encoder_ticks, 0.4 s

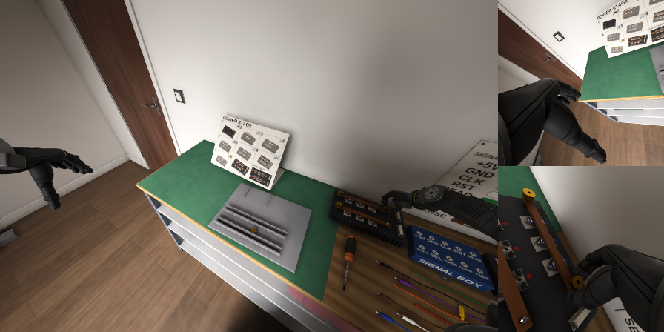R joints 54 77 -83 55 120 -29 -30, 471 -642 81, -2 0 -100, 99 -16 -2, 24, tips 13 21 104, 20 57 105, 5 58 105, -8 34 55, -18 32 49. L joints 156 85 -130 127 86 -80 42, 425 331 404, 0 0 -100, -100 0 0, 81, tips 13 10 103, 18 -89 104, 3 -90 105, -11 -90 102, -24 -88 86. Torso joints 838. Base. Camera 136 -12 665, 75 -10 -65, -13 -99 0
2663,2923,1101,2675,3410,1720,1709,24,13,21,104,20,57,105,5,58,105,-8,34,55,-18,32,49,3827,3010,566,3493,3021,1142,2525,81,13,10,103,18,-89,104,3,-90,105,-11,-90,102,-24,-88,86,838,0,0,2048

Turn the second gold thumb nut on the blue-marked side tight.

2622,2816,1245,2414,3603,1456,1197,24,13,21,104,20,57,105,5,58,105,-8,33,55,-18,33,50,3828,3011,567,3495,3021,1140,2525,81,13,10,103,18,-89,104,3,-90,105,-11,-90,102,-24,-88,86,838,0,0,2048
